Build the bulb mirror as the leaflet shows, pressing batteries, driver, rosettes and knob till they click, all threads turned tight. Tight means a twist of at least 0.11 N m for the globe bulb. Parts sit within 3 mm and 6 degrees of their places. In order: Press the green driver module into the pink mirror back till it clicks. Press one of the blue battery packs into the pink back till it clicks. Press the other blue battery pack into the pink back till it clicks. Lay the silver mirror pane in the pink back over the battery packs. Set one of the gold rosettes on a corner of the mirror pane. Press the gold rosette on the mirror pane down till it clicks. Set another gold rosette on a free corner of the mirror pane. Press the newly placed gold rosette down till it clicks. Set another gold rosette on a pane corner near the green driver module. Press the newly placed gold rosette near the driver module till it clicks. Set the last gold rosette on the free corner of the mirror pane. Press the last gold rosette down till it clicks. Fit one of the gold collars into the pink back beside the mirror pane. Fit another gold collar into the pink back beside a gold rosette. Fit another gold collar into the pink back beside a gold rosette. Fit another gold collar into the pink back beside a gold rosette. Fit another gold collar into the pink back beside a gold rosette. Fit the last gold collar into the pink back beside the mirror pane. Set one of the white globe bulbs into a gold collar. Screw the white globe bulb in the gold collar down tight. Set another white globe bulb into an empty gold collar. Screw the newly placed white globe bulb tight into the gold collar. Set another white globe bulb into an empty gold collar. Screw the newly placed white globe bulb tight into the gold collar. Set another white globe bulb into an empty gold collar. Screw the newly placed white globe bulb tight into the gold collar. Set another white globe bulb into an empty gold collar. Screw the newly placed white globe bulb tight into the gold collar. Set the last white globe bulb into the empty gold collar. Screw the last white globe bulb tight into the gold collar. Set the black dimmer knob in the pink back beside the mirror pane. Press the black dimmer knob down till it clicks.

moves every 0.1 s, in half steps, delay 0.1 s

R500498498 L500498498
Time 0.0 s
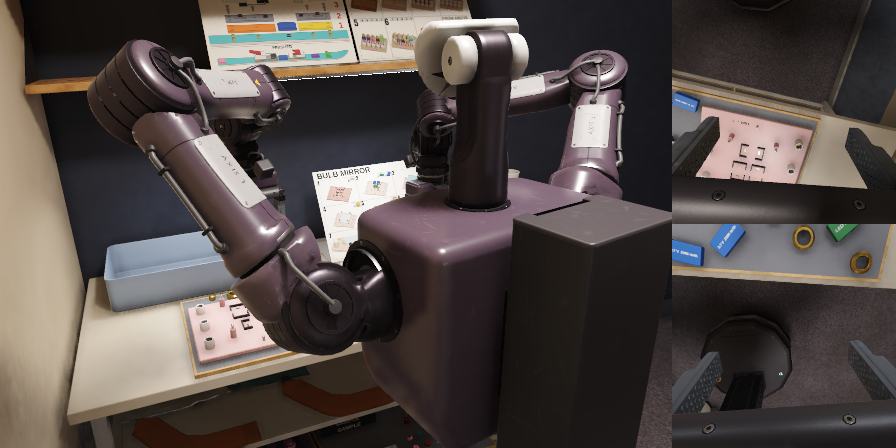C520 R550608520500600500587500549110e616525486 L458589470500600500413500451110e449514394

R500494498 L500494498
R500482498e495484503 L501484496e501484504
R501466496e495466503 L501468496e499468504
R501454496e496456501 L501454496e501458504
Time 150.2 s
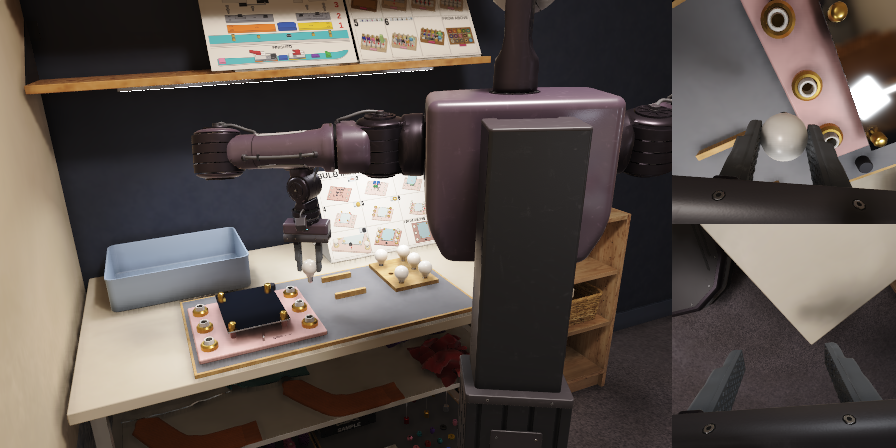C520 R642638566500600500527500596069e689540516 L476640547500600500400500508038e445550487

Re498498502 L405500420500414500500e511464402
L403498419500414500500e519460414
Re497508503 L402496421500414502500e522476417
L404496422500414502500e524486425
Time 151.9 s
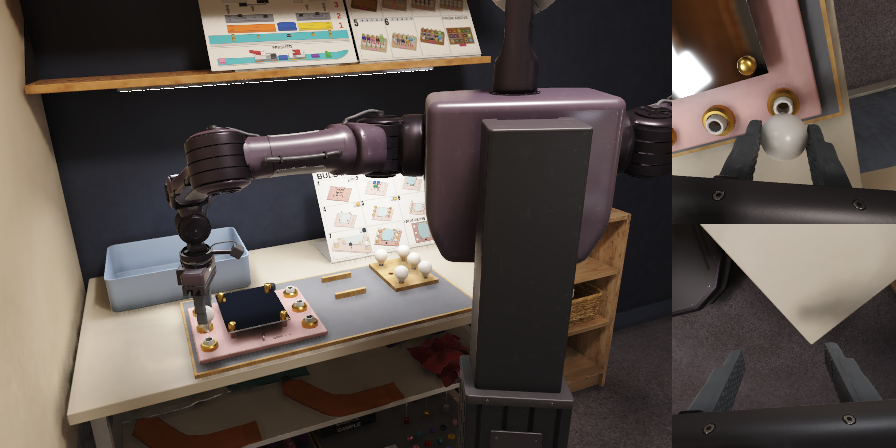C520 R642638566500600500527500596069e689540516 L422646504500600500500500400038e455545445

L504498499
hold
L502498498
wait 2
L500512498
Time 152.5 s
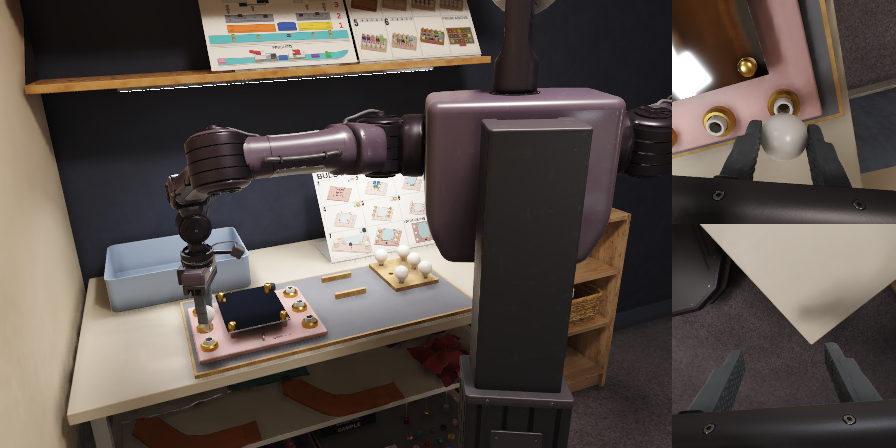C520 R642638566500600500527500596069e689540516 L423646504500600500500500400038e455545445

L500526498
L500526498
L500520498
L500514498
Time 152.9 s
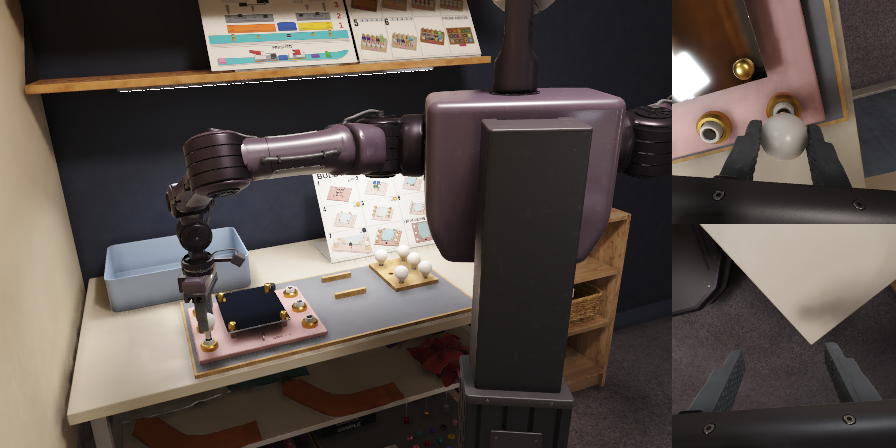C520 R642638566500600500527500596069e689540516 L422651504500600500500500400038e454546447

L502510498500508500500
L502506498500548500500
L500502498500594500500e495480511
L500500498500614500500
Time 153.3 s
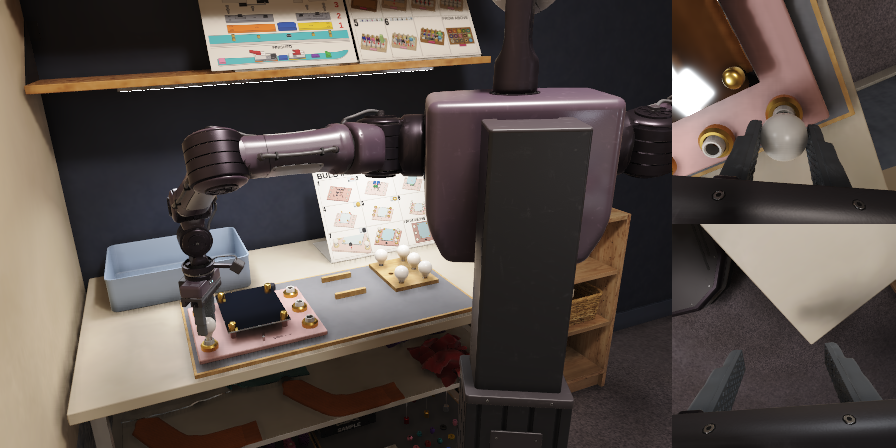C520 R642638566500600500527500596069e689540516 L422653504500600500475500403038e453545448

L500500498500616500500
L500500498500616500500
L500500498500618500500e493472521
L500500498500618500500
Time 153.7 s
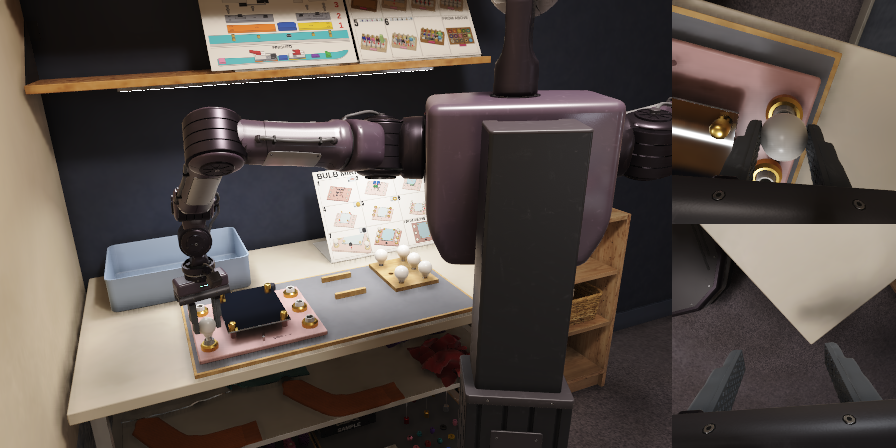C520 R642638566500600500527500596069e689541516 L422653504500600500409500459038e452538452

L500500498500616500500
L500500498500616500500
L500500498500616500500e497478524
L500500498500618500500
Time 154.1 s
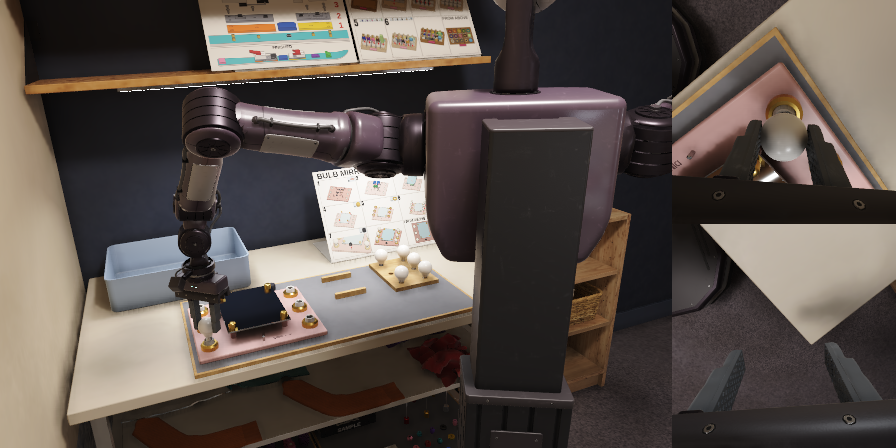C520 R642638566500600500527500596069e689540516 L423653504500600500411500546038e451532457

L500500498500616500500
L498500498500618500500e498478526
L498500498500616502500
L498500498500616502500
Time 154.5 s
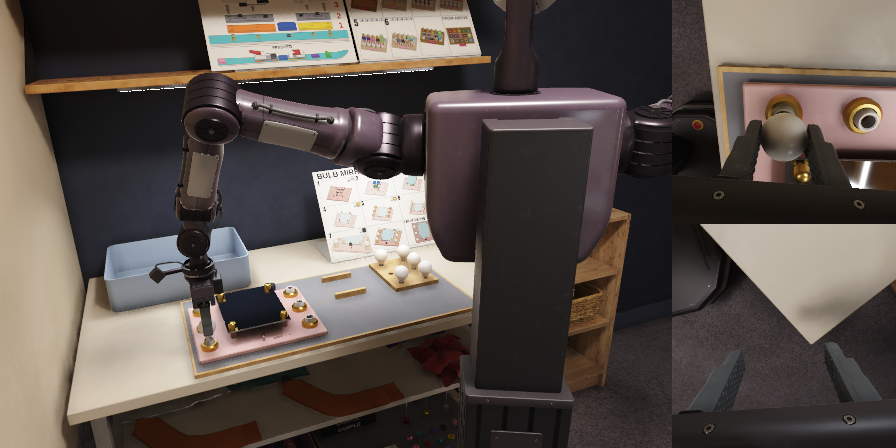C520 R642638566500600500527500596069e689540516 L423653504500600500480500598038e451527463

L500500498500616500500e498484526
L500500498500618500500
L500500498500618500500
L500500498500616502500
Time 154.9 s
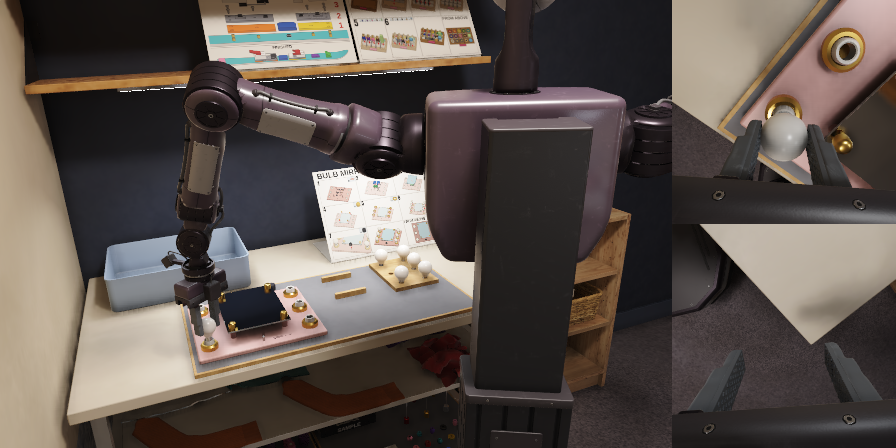C520 R642638566500600500527500596069e689540516 L423653504500600500564500577038e451522469

L500500500500616502500e500490527
L500500500500616500500
L500500498500618500500
L500500498500616500500
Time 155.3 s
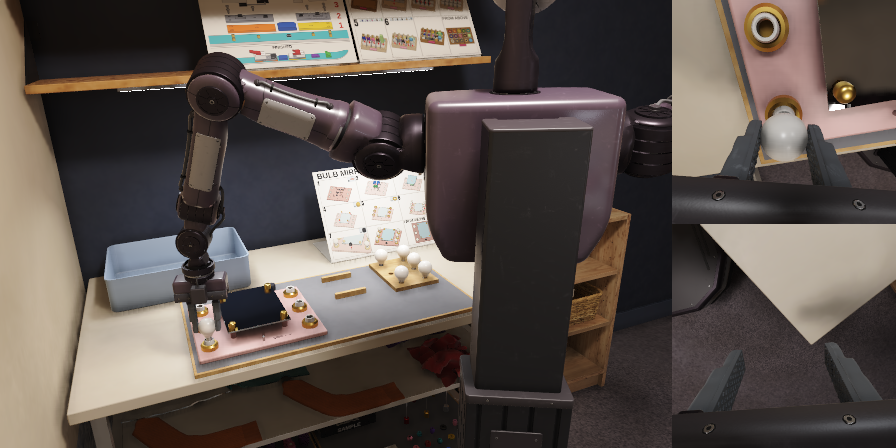C520 R642638566500600500527500596069e689540516 L422653504500600500600500498038e451519475

L500498498500608500500
L500498498500568500500e501496513
L502498498500524500500
hold
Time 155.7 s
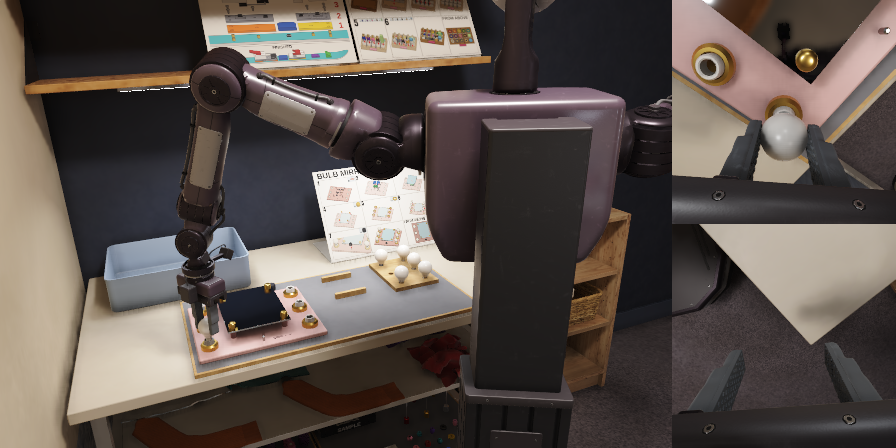C520 R642638566500600500527500596069e689540516 L422653504500600500579500439038e452517480

hold
L502498498500500500508
hold
hold
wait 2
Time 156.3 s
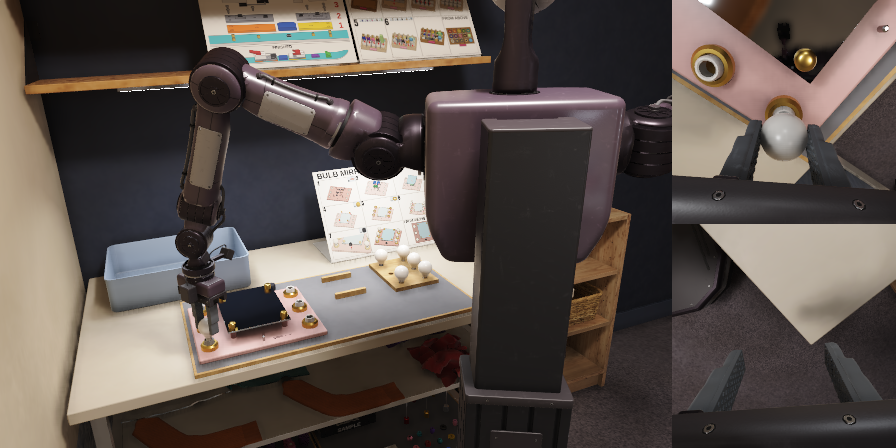C520 R642638566500600500527500596069e689540516 L422653504500600500579500439038e452517480

L500498498
L500498498500490500500
L500498498500450500500
L501498496500406500500
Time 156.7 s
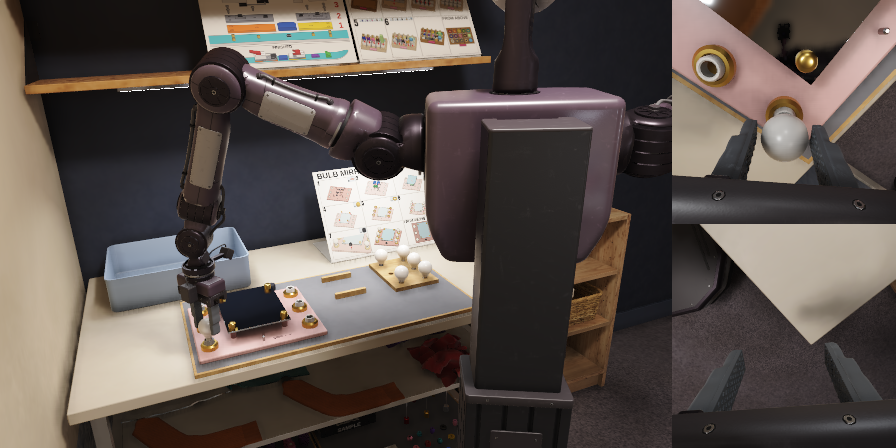C520 R642638566500600500527500596069e689540516 L422653504500600500581500441046e452517480

L500498498502388500500
L500498498502384500500e497516467
L500498498500382500500
L500498498500382500500
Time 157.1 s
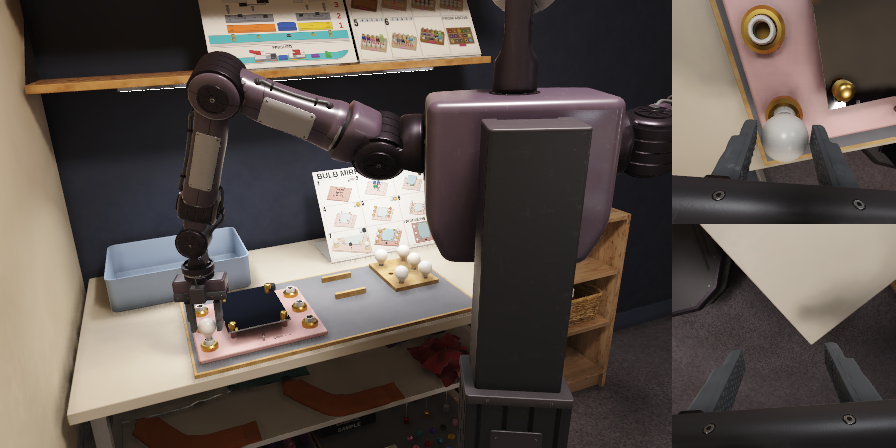C520 R642638566500600500527500596069e689540516 L422653504500600500599500516046e451519474

L500498498500384500500
L502498498500384500500e498518471
L503498497500384500500
L500498498500384500500
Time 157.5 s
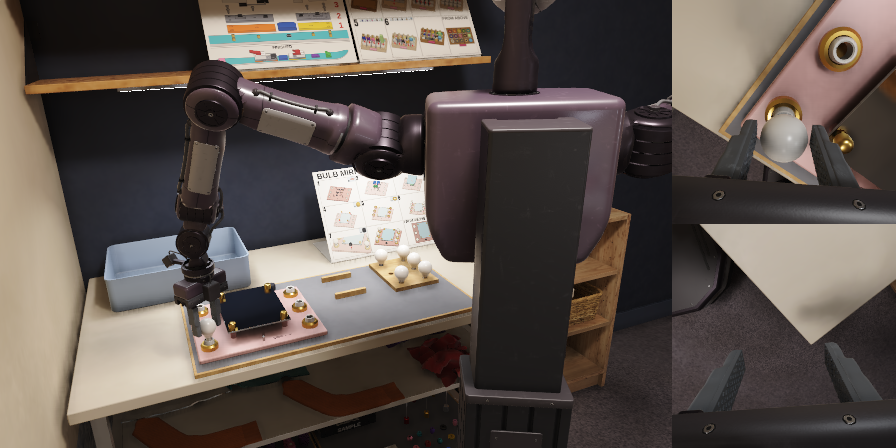C520 R642638566500600500527500596069e689540516 L422653504500600500549500587046e451523468

L500498498500384500500e497526475
L502498498500382500500
L502498498500382500500
L502498498500384500500
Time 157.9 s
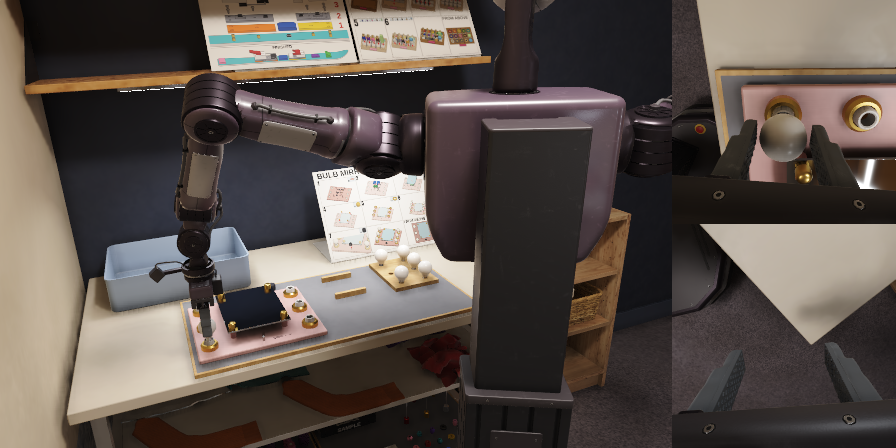C520 R642638566500600500527500596069e689540516 L422653504500600501462499593046e451527462

L500498498500384500500e501530478
L500498498500384500500
L500498498500384500500
L501498496500384500500e503528478
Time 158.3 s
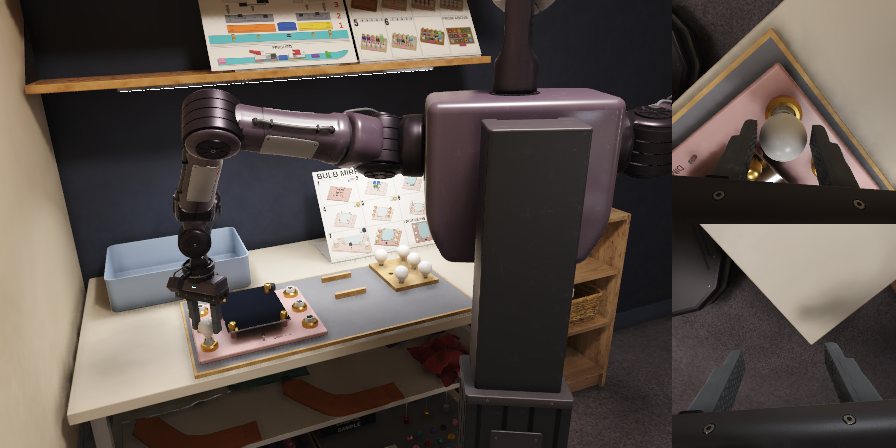C520 R642638566500600500527500596069e689540516 L422653504500600500404500529046e451533456

L502498498500384500500
L502498498500382500500
L502500498500384498500e504532480
L500498498500392500497
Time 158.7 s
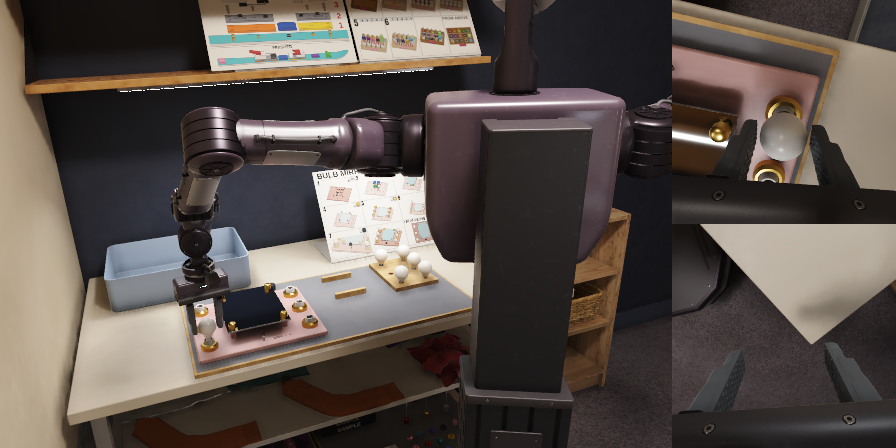C520 R642638566500600500527500596069e689540516 L422653504500600500418500443046e452539452

L500498498500432500496
hold
hold
L502498498500500500500
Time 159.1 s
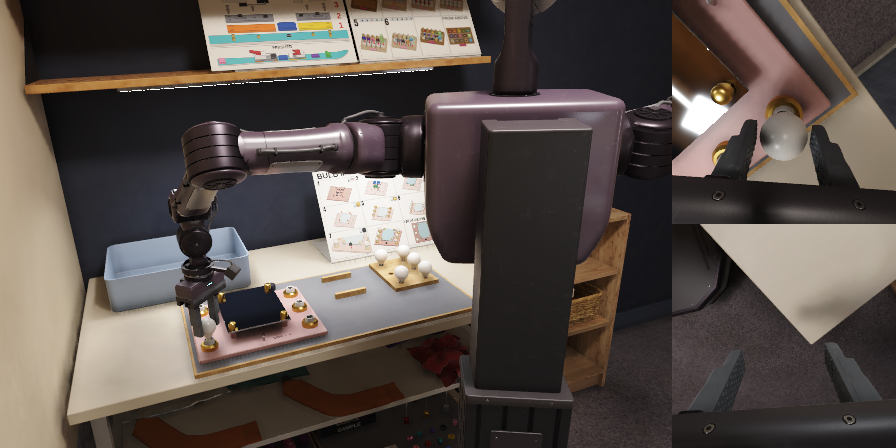C520 R642638566500600500527500596069e689541516 L422653504500600500457500410046e453543450

L502498498500500500497
hold
L500498498502500500497
hold
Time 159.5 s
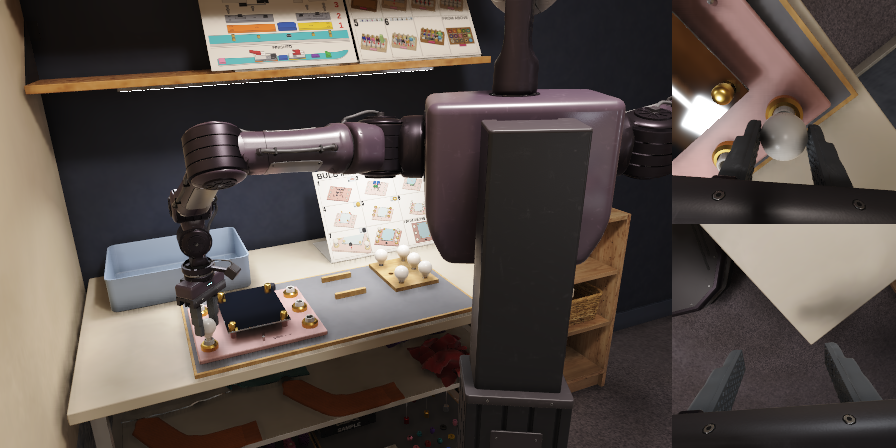C520 R642638566500600500527500596069e689541516 L422653504500600500457500410039e453543450

L500498498500500500500
L500498498500508500500
L500498498500550500500
L500498498500594500500e495478515
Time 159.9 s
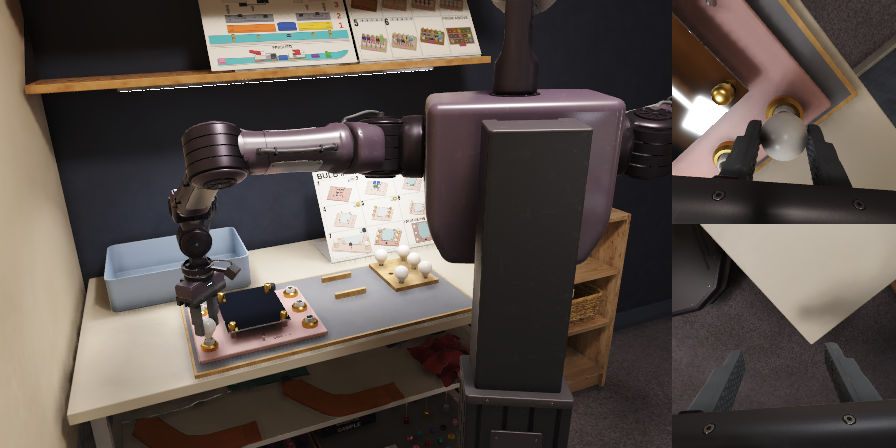C520 R642638566500600500527500596069e689541516 L422653504500600500455500411038e453543450

L500498498500614500500
L500498498500616500500
L500498498500616500500e496472520
L500498498502618500500
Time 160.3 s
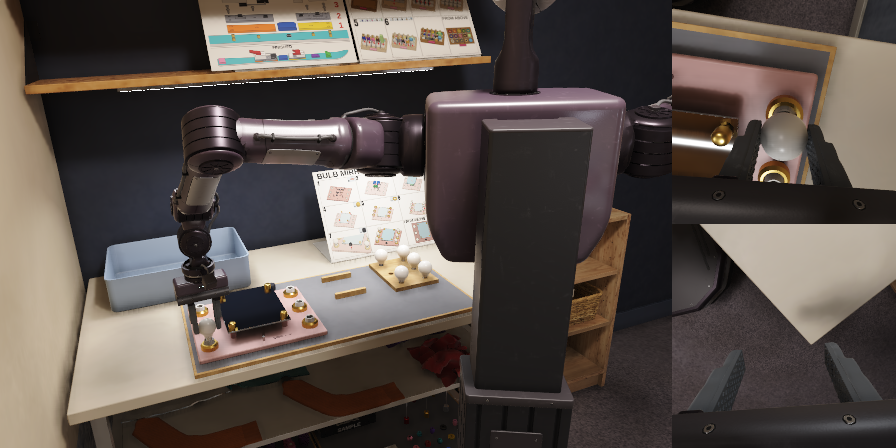C520 R642638566500600500527500596069e689540516 L422653504500600500405500469038e451537454

L500498498502618500500
L500498498500616502500
L500498498500618502500e497480524
L500498498500616500500
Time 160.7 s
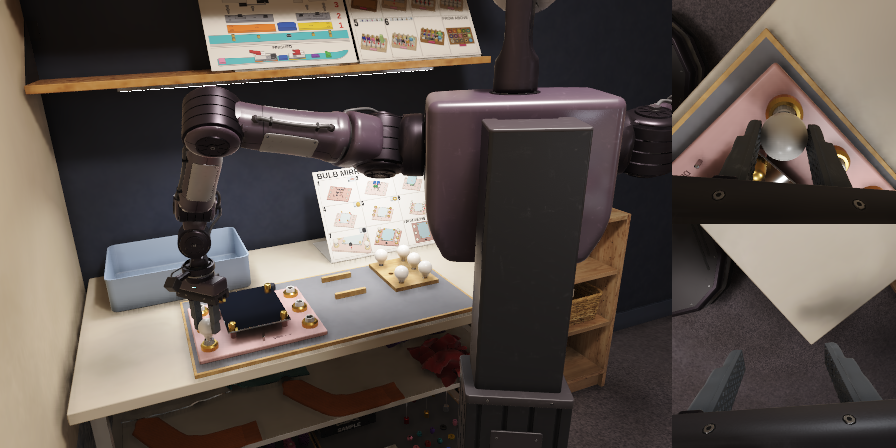C520 R642638566500600500527500596069e689540516 L423654504500600500417500555038e451531459

L498498498500616500500
L498498498500616502500
L498498498502618502500e501480525
L498498498502618500500
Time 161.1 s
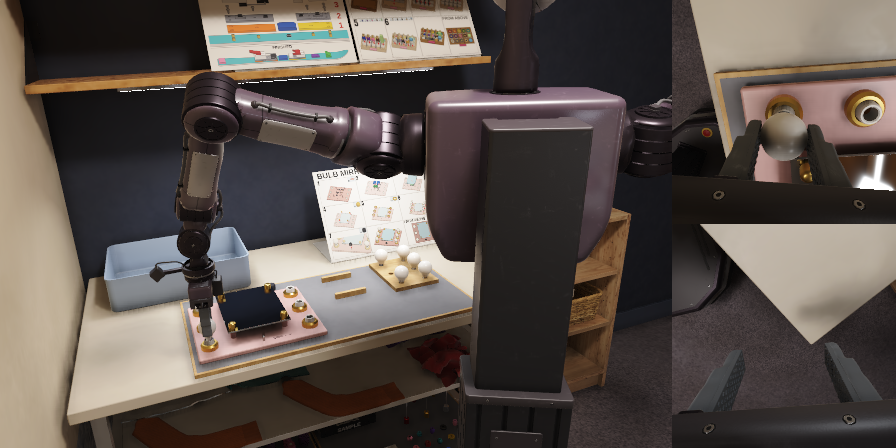C520 R642638566500600500527500596069e689540516 L423654504500600500491500600038e450526465

L498498498500616500500
L500498498500616502500e500484527
L500498500502618502500
L500498500502618500500
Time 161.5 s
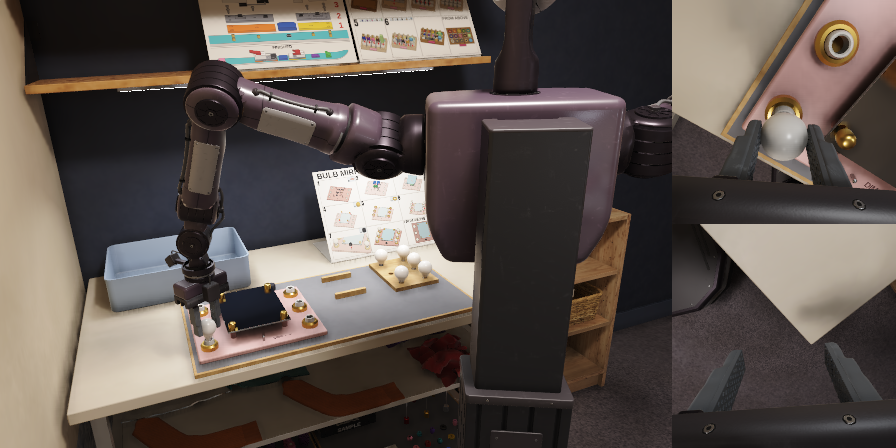C520 R642638566500600500527500596069e689540516 L423654504500600500572500569038e451522470

L500498498500616500500
L500498498500616500500e502488529
L500498498500616500500
L500498498500608500508
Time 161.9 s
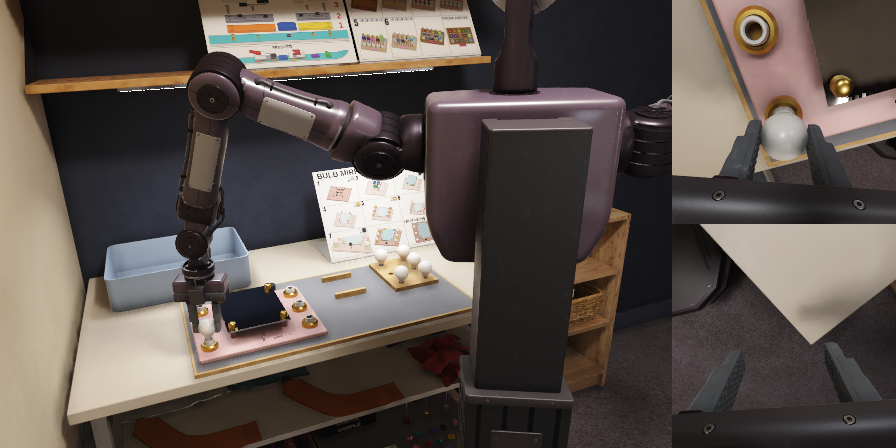C520 R642638566500600500527500596069e689540516 L422654504500600500599500487038e451519477

L500498498500568500500
L502498498500524500500
hold
L501498496500492500500
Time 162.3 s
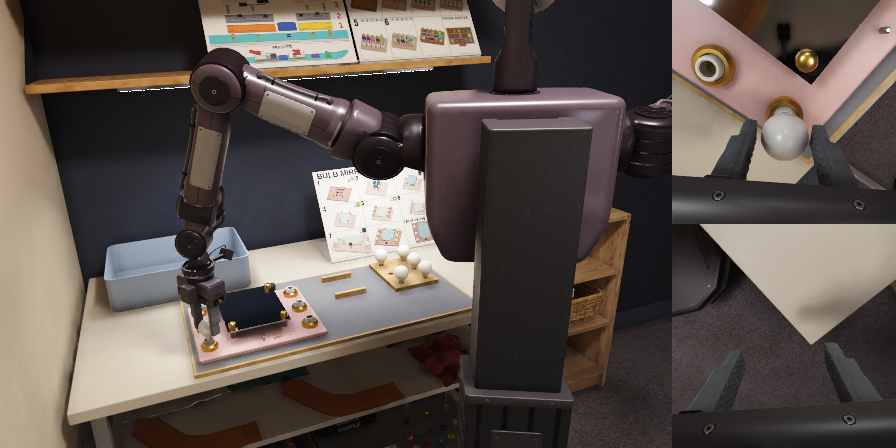C520 R642638566500600500527500596069e689540516 L422654504500600500579500439046e452517481

L500498498500450500500e496510479
L502498498500406500500
L502498498500386500500
L501498496500382500500
